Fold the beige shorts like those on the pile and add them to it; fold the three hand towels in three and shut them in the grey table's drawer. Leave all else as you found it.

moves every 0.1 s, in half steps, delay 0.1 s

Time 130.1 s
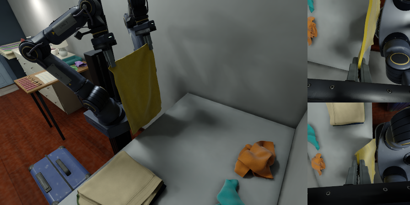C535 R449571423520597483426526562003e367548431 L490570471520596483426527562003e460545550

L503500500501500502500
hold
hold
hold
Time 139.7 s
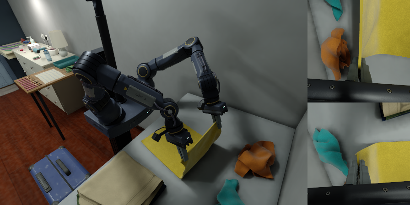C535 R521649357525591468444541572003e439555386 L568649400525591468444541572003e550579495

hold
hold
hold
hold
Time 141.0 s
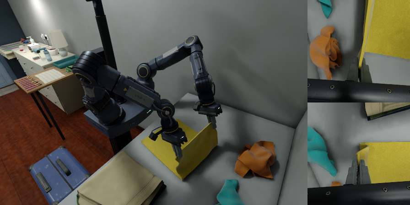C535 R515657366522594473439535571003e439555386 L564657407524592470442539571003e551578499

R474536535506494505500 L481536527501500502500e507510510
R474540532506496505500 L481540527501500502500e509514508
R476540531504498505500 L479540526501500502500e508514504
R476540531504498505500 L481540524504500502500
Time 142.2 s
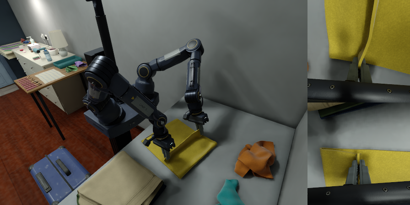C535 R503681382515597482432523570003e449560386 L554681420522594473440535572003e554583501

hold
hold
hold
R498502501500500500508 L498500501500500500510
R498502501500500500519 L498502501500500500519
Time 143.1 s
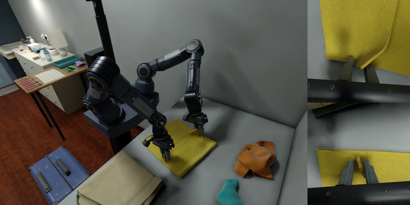C535 R502682383514597482432522570022e450560386 L553682420522594474440534572022e554584500

R497498502 L497498502
R495498504501498502506 L496498505500500500505
R490492510504496502500 L490492513501500502500
R485486516505496504504 L484486519502500503505e498494514
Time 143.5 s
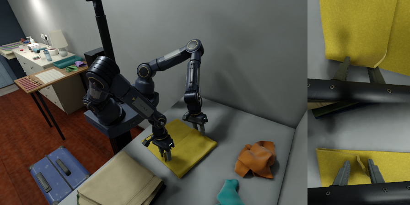C535 R502682383514598483431522569037e449560386 L553682421522594474440534572037e554584500

R480480523504496505500 L481480522505500504500e498490517
R479476526504496505503 L480476523506500505503
R481466524504494505500 L477466525508500507500
R480458523502494503504 L476456528508502507503
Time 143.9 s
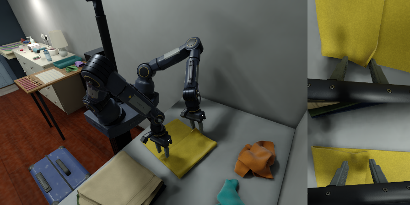C535 R498678388511598486429518568044e445558386 L550678425519596477439530573045e553581503

R479448526502496503500e455476504 L475446529508500507500
R479446526502496503500 L475446529508500507500
R485464516 L482462519506500505500
hold
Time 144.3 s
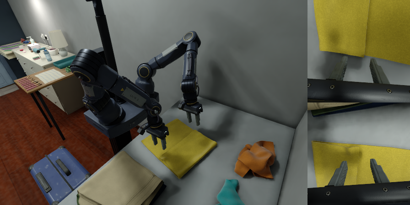C535 R494668393509599488426515566048e436553388 L545668431514597482438523575048e549573509

hold
hold
hold
hold
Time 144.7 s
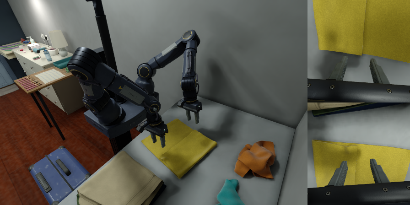C535 R494666393509599489426514565048e435552389 L544666432513598484438521575048e548572510

R482498519501498502500 L480498523503500500500
R465498537 L463498543505500504500
R453498551503496500500 L448498557506500505500e489484528
R453498551504496502500 L449498559508500507500
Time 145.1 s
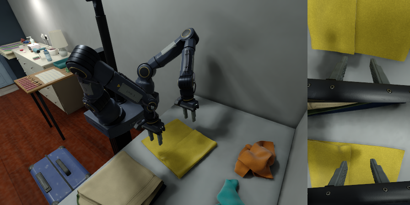C535 R489666398508599489425513565048e434550390 L539666437512598486437518576048e547570512

R453500551502496503500 L451500557508500507500
R459500549502496503500 L454502552508500507500
R463510543502496503500 L459510546506500505500
R468522537502498503500 L466520538505500504500
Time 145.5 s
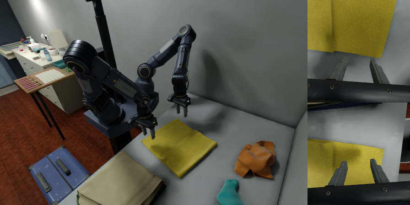C535 R479667410507599492422510562048e431547395 L528667450507599492437511577048e543566518

R475534529504500502500 L473534531504500502500
R478542524504500502500 L477544525502500503500e520524487
R484544519e560508523 L483544518502500503500e524530485
R488542514501500502500e565500549 L490540513e521528484
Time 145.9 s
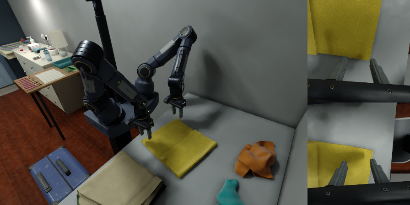C535 R475674414505600494422508562048e437548395 L524674455505600494436508577048e545568516

R493524508e541498541 L493524508
Re512498516
hold
hold
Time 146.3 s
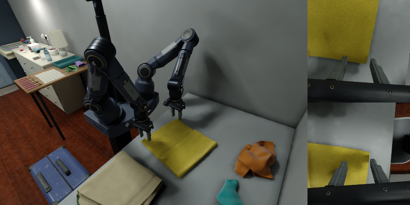C535 R474679416505600494422507562048e446548402 L523679456505600494436507577048e548572514

hold
hold
R498506501500498500500 L498506501
R498514501500494500500e522504513 L498514501
R500520500500492500500e533506523 L500518500
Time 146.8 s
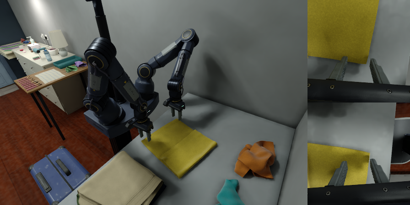C535 R474680416505600494421507561048e446548402 L523680456505600494436507577048e548572514

R500520500500492500500e536506528 L500520500
R500522503500492500500e539508531 L497522500
R500522500498492501500e540510533 L497522500
R500520500498492501500e536510531 L498520501
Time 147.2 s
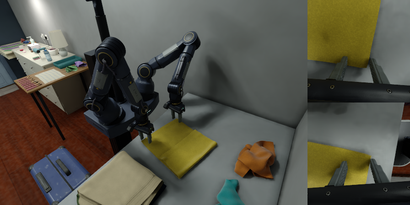C535 R474685416505600495418507556048e454550408 L523684456504600494436507577048e550575512

R500516500500494500500e529510528 L500516500
R498508501e516506518
Re513506510 L498506501
hold
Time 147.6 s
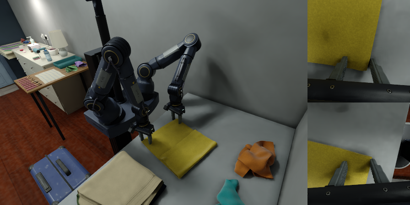C535 R474686416504600495416506553048e459551412 L523687456504600494436507577048e552578510

hold
R500508500499500498500
R500506500499500498490 L498502501500500500490
R499506498499500498490 L498502501500500500490
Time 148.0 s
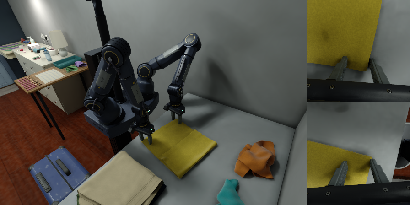C535 R474686416504600495416506553048e459551412 L523687456504600495436507577048e552578510

R499508498499500498490 L500502500500500500490
hold
R505506496
hold
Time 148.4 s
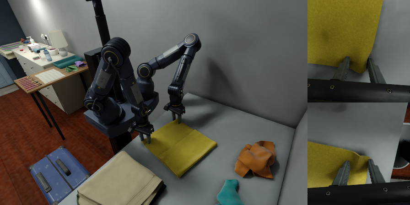C535 R474687416503600495415506553038e459551412 L523687456504600494436507577038e552578510

R506506495499500498490 L498502501500500500490
R508506494499500498490 L497502500500500500490
R508506494498502497492 L499502498502500499494
R508506494 L502502496
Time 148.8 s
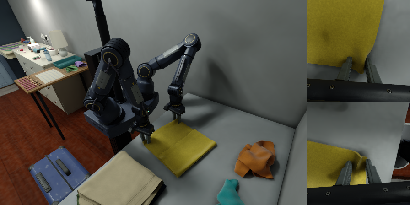C535 R474687416504600495416506553021e459552411 L523687456505600494437508577023e552578510

R510506493499500498491e511504514 L503502498501500502490
R511506492e510504510 L504502495500500500490
R510504493499500498494e509504508 L502502496500500500495
R508504494e512504509 L504504495
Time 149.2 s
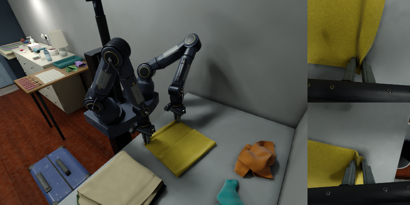C535 R476687415504600495416506553007e459552412 L524687454505600494437508577007e552578509

R506506495e512504509 L504504495501500502495
R508506494e510504507 L505504494
R510504493e508504504 L505504494
R510506493e509504506 L505504494
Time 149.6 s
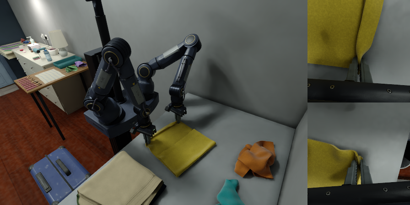C535 R477687414504600494416506553007e459552412 L525687453504600495437507577005e552579509

R508506494e509506506 L505504494
Re510504507 L504504495
R504506495 L504504495
hold
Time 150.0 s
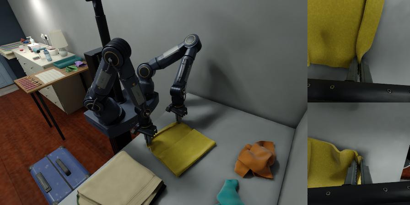C535 R478687414504600494415506553007e459552411 L526687453504600495436507577005e552579509

hold
hold
R500492497e493494508 L500490500
R502478496e477484503 L500478500
R500470497500500500495 L499468498
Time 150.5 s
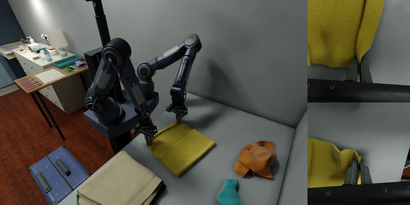C535 R479686413504600494416506553006e457551412 L527686452504600495437507577005e551577510

R500464497 L499462498
R502464496 L502464496
R505464494503502500500 L504464495501500502500
R509462488504504502500 L510462490504500502500
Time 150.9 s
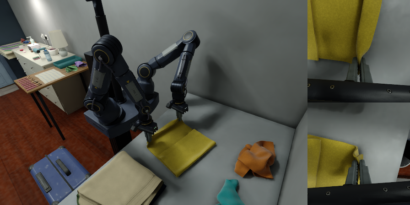C535 R479679412504600494416507553004e450547409 L527679452504600495437507577005e549573512

R511462482505504504500 L514462485505500504500
R516462478505504504500 L516462478505500504500
R519464476505504504500 L519464473505500504500
R519468473504504505500 L521468472505500504500e507508492
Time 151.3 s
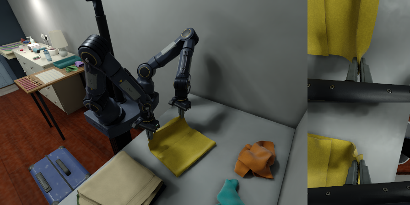C535 R482671409502600498417503556004e440546403 L530671448502600498436503577005e547570513

R521470472506504505500 L523470470506500505500
R524472469508506507500 L526472468508500507500
R525474466509508508500 L526474465508500507500
R526478465509508508500 L528476464509500508500
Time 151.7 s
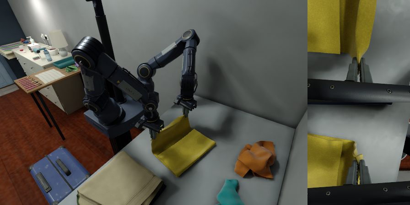C535 R487664402498600502419497558004e437546399 L535664442498600502436497577005e548572510

R529480463509508508500 L529480463510500507500
R529488463509508508500 L529488465510500507500
R529494463509506508500 L531494464510500507500
R528506464509506508500 L529504463510500507500
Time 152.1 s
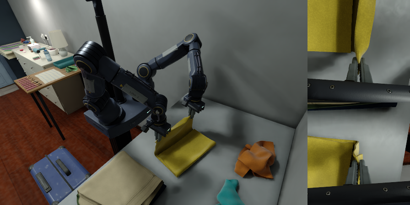C535 R494660394492599509423488562004e440550394 L542660434492599509437488577005e550576502

R528514464509506508500 L529512463510500507500e511544449
R528520464509506508500 L528520464508500507500
R526524468507506510500 L527524467508500507500
R523526470506504508500 L524526472509500506500
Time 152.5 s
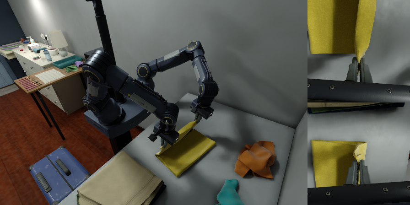C535 R501664385486597517427478565004e450559388 L549663425486598517438478575005e552587489

R521526474508504507500 L521526474509500506500
R519526476508504507500 L519526476508500507500
R516526478506504508500 L519526478508500507500
R514528482506504508500e527550477 L516528481508500507500
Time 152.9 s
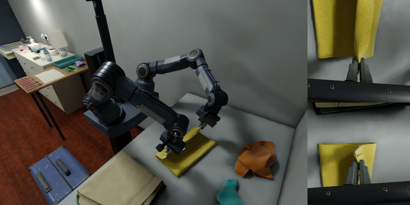C535 R505669380482596522430471565004e455566385 L554668419481596522439471574005e552593482

R512530483508504507500e527550477 L512530483509500506500
R511530484508504507500e527548482 L512530486508500504500
R510528487506504508500 L510528487506500505500
R508528491505502506500 L508528491506500505500
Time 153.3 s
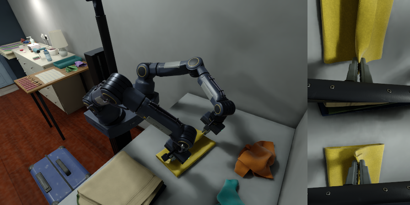C535 R509676376477593528434464565004e462577380 L557676415477593528441463572005e550603471

R507524492504502505500 L507524492505500504500
R502514496502502503500 L502514496504500502500
L500504500
hold
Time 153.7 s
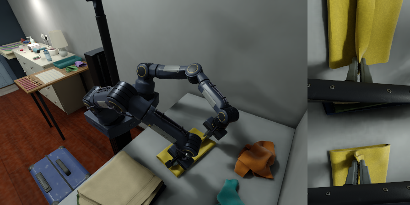C535 R510680374474592531436460565004e464582379 L559680413474591531441459570005e548607467

hold
hold
R500502500 L500502500
R502506499500500500510 L500506497500500500510
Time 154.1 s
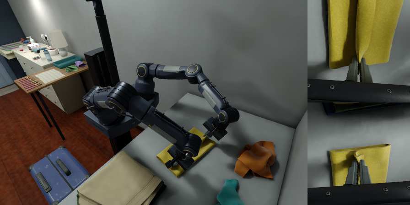C535 R510680374474592531436460565004e464582379 L559680413474591531442459570005e548608467

R502506496499500498508 L500504497499500498508
R502502496499500498519 L502500499496500498519
R500498497498500497500 L503498498496500498500
R504498495495500496512 L504498495495500496510
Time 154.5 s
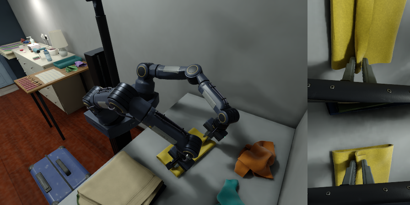C535 R511681373475592530435461566012e465582379 L560681412475592530441461571015e548608467

R509498488490500493500 L509498488491500492500
R515498484487500490500 L515498484486500488500
R520496477485500486500 L519498476483500488500
R524496469482500486500 L524496469482500486500
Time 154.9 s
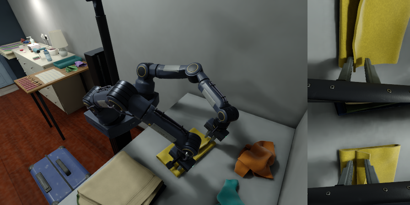C535 R514681370481595523433470568024e464581380 L562681409481595523439470573025e549606468

R527496467481500484500 L527496467482500483500
R527494467481500484500 L526496468482500483500
R524490472481500484500 L521492472482500486500e504498509
R517482480484500485506 L517482480482500486505
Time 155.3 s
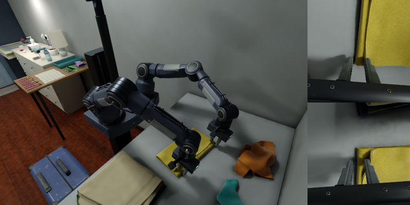C535 R520680363491599510431487571024e464578381 L568680402492599511437487576025e548604468

R510460487486500488500 L513458488486500488500
R504436492488500491515 L508436494488500491515
R500426497491492492500 L501426502490500493500
R494432505492484493523e469462509 L501432514492500493511
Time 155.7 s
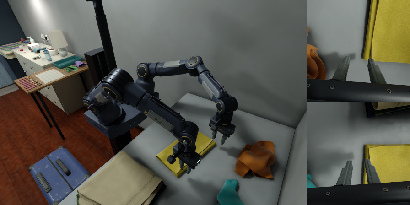C535 R522669360500600500429501570039e459568385 L570669400500600500436500577040e550596474

R486434511492480496500 L501432532494500495500
R476432515492478496510 L499432548494500495510
R467432523494478495500 L498432567494500495500e508448580
R465440527495480496500 L498440570495500496500
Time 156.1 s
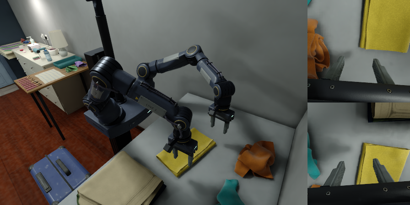C535 R517655363505600494419507558059e449558389 L571655409505600495436507577060e551584488

R476462518497488500500 L499462548498500497500
hold
hold
R499500498500500500500
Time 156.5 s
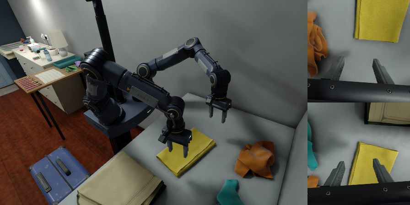C535 R515650365505600493416508553059e445555390 L571650415506600493436509577060e550580495

R498498501499498498500 L495500504500500500504
R507498500497492500500 L488508504
R516498495494484499500 L481520504501500502508
R522498493492480499500 L475528504
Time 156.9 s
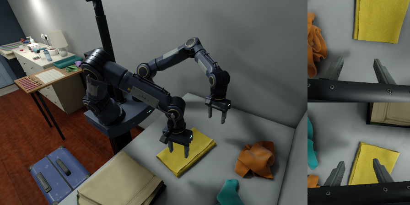C535 R516650365506600492414509550059e445555390 L569651415506600494436509577068e550580495

R524500495492478499500 L471530505501500502505
R525500493492476499500 L469532506502500503500
R527498492492474499500 L469534506502500503506
R530500493490472500500 L471532505
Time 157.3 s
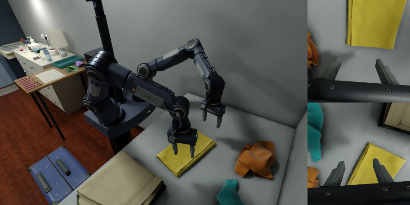C535 R521650363508599487407512534059e448557390 L564659416504600495436506577079e551581494

R532500493489472498497 L469532506501500502506
R535500493489470498500 L469532506504500502500
R537500492489468498500 L471532505504500502506
R537500489489468498500 L475530504502500503500
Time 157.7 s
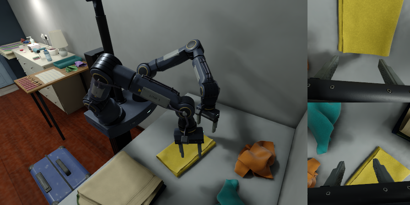C535 R529650361512598482402514512059e452559390 L558666417503600497436504577091e551582493

R538502491487466500500 L478530504502500503507
R538502491486466498500 L482526503e507520490
R541502491488464497500 L485524504504500502500
R543502490488464497500 L492522503
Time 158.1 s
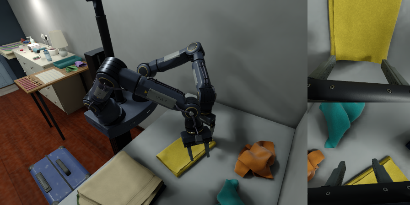C535 R539651359519595476403515482056e457563389 L553673417501600500436501577098e553586491

R544506492487464500500 L496520501
R545508493487466500500 L498516501
R548510494486464498500 L498514501500500500503
R548514494486464498500e522536486 L498512501
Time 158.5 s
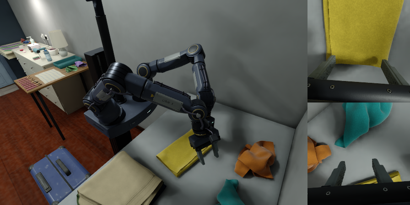C535 R547653357525593474410513459056e461567388 L553676417500600500436500577098e553587490

R548518494488464497500 L498510501
R544520492488466497500 L498510501
R541518494488466497500 L498510501500500500503
R535516496489470498500 L498510501
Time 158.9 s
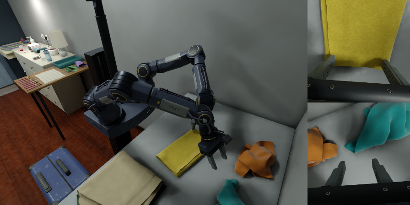C535 R559657355534590473426508433056e466576385 L553679417500600500436500577101e553589489

R529516495490474500500 L498510501
R524516495492478499500 L498512501
R520516497493482498500 L498512501
R518516497494484499500 L498510501
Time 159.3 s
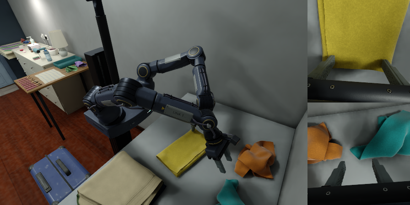C535 R564661354539588474437504422056e469581384 L553682418500600500436500577101e554590489

R516514498494486499500 L498508501500500500497
R513514498494486499500 L497508500500500500508
R512512499496486498500 L497508500
R509512498496488498500 L498508501
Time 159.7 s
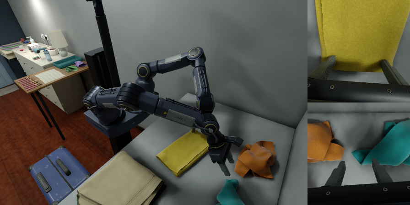C535 R568664354542587475446501416056e471585383 L553684417500600500436500577098e554591488

R506510498497490500500 L498508501
R503506498497494500500
hold
hold
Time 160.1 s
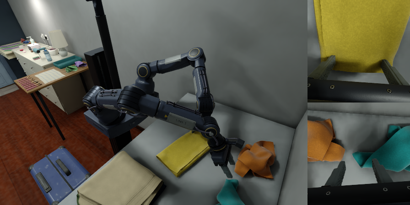C535 R569666353544587475451500413056e472588382 L553685417500600500436500577099e554592488

hold
hold
R498498501
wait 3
L507504512502500499500
L517504525503498498500
L525504536505496496500e507502522
